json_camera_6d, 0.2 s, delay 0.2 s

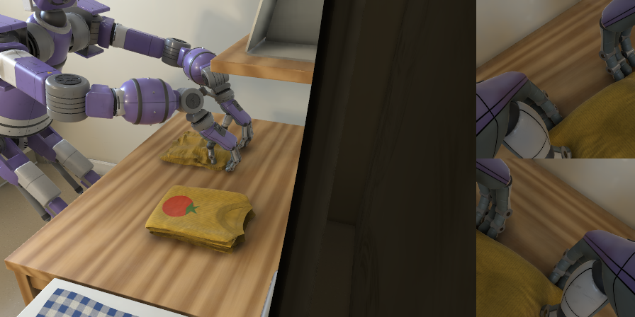R -48 10 1154, -10 79 60, 98 17 -6, 30, tips 15 25 124, 21 69 126, 4 69 125, -13 70 121. L -16 -49 1260, -18 89 41, -91 -30 27, 30, tips 15 -25 124, 21 -69 126, 4 -70 126, -13 -70 122. Base. Camera 592, 3 -87 -49
{"right": {"position": [-0.048, 0.010, 1.154], "rotation": [0.150, -0.588, 0.795, 0.983, 0.174, -0.057], "gripper": 0.030, "thumb": [0.015, 0.025, 0.124], "index": [0.021, 0.069, 0.126], "middle": [0.004, 0.069, 0.125], "ring": [-0.013, 0.070, 0.121]}, "left": {"position": [-0.016, -0.049, 1.260], "rotation": [-0.367, 0.330, -0.870, -0.914, -0.304, 0.270], "gripper": 0.030, "thumb": [0.015, -0.025, 0.124], "index": [0.021, -0.069, 0.126], "middle": [0.004, -0.070, 0.126], "ring": [-0.013, -0.070, 0.122]}, "base": [0.000, 0.000, 0.000]}

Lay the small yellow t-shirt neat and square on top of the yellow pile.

{"right": {"position": [-0.050, 0.010, 1.155], "rotation": [0.154, -0.590, 0.793, 0.980, 0.192, -0.047], "gripper": 0.020, "thumb": [0.015, 0.029, 0.124], "index": [0.021, 0.063, 0.125], "middle": [0.004, 0.065, 0.125], "ring": [-0.013, 0.065, 0.121]}, "left": {"position": [-0.019, -0.048, 1.261], "rotation": [-0.364, 0.329, -0.872, -0.910, -0.324, 0.257], "gripper": 0.018, "thumb": [0.015, -0.031, 0.124], "index": [0.021, -0.062, 0.126], "middle": [0.004, -0.062, 0.126], "ring": [-0.013, -0.062, 0.122]}, "base": [0.000, 0.000, 0.000]}
